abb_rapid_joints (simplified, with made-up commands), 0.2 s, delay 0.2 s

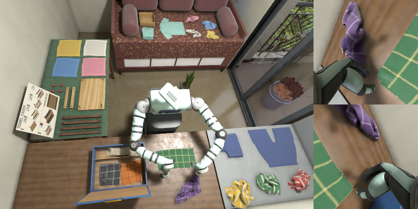R joints 80 33 -57 83 91 -119 88, 582 -91 59, -32 -26 -91, 93 7 -35, 27, tips 12 20 104, 17 59 105, 4 59 106. L joints 96 52 -89 78 116 -94 64, 576 216 57, -54 26 -80, -82 7 57, 27, tips 13 -19 104, 18 -59 105, 3 -59 105. Torso joints 163. Base. Camera 718 -289 1580, -44 13 -89, 10 99 9
T_ROB_R: MoveAbsJ [79.7,32.6,-56.6,82.6,90.5,-118.7,88.1], v10, fine, tool0;
T_ROB_R: g_MoveTo 26.8;
T_ROB_R: Set_thumb [12.5,19.6,104.3];
T_ROB_R: Set_index [17.4,58.8,105.4];
T_ROB_R: Set_middle [3.6,59.3,105.6];
T_ROB_L: MoveAbsJ [96.5,51.6,-89.2,77.8,115.7,-93.6,63.9], v10, fine, tool0;
T_ROB_L: g_MoveTo 27.1;
T_ROB_L: Set_thumb [13.0,-19.4,104.4];
T_ROB_L: Set_index [17.7,-59.0,105.1];
T_ROB_L: Set_middle [3.4,-59.1,105.0];
Set_torso [163.3];
Set_base [0.0,0.0,0.0];

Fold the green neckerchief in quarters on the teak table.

T_ROB_R: MoveAbsJ [80.0,32.8,-56.4,82.5,90.4,-118.8,88.0], v10, fine, tool0;
T_ROB_R: g_MoveTo 26.9;
T_ROB_R: Set_thumb [12.5,19.2,104.4];
T_ROB_R: Set_index [17.4,59.0,105.5];
T_ROB_L: MoveAbsJ [96.8,52.1,-89.0,78.3,115.1,-93.3,64.1], v10, fine, tool0;
T_ROB_L: Set_thumb [12.9,-19.5,104.4];
T_ROB_L: Set_index [17.5,-59.2,105.0];
T_ROB_L: Set_middle [3.4,-59.2,104.9];
Set_base [0.1,0.0,0.0];
